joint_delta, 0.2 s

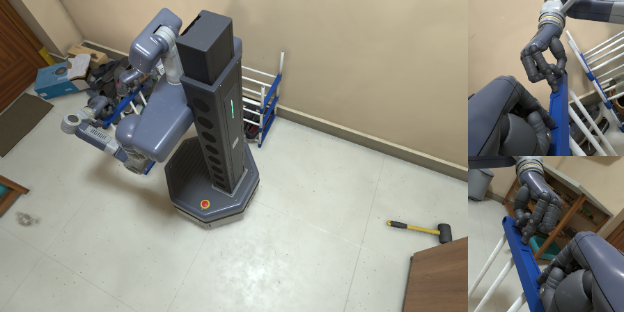R joints -32 27 45 109 44 -102 -50, 458 -52 578, 17 43 -89, 47 75 46, 0, tips 22 44 81, 17 50 125, 6 43 75, -10 40 66, -23 38 60. L joints 2 31 4 94 65 -104 -53, 460 47 579, 1 -46 -89, -19 87 -45, 0, tips 21 -44 80, 17 -52 126, 6 -44 74, -10 -40 66, -23 -39 60. Torso joints 170. Base. Camera -480 473 1586, 27 -40 -88, -88 -47 -5

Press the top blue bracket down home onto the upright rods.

R498491500490495506493500t501500500i501494498m500500500r500500500l500500500 L499492497492491503491500t500500499i501510497m500500501r500500500l501501501 T499 B500500500
